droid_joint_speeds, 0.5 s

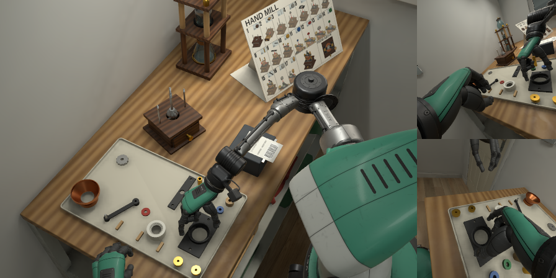R joints 101 67 -91 132 75 -50 48, 435 -80 895, -14 26 -96, 88 47 0, 55, tips 15 -1 125, 15 95 125, 6 43 74, -10 40 66, -21 39 60. L joints 66 47 -43 94 114 -57 -35, 564 85 968, 1 -55 -83, -41 76 -51, 16, tips 15 -32 124, 21 -62 125, 4 -62 125, -13 -63 122, -28 -65 109. Torso joints 178. Base. Camera 256 473 2004, 16 -61 -78, -97 -25 -1

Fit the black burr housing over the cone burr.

[-0.06, 0.00, -0.03, -0.01, -0.09, 0.05, 0.01, 0.43, 0.000, 0.000, 0.000, 0.000, 0.000, 0.000, 0.000, 0.000, 0.000, 0.000, 0.000, 0.000, 0.000, 0.000, 0.000, 0.00, 0.00, 0.00, 0.00, 0.00, 0.00, 0.00, 0.84, 0.000, 0.000, 0.000, 0.000, 0.000, 0.000, 0.000, 0.000, 0.000, 0.000, 0.000, 0.000, 0.000, 0.000, 0.000, 0.000, 0.000, 0.000, 0.000]
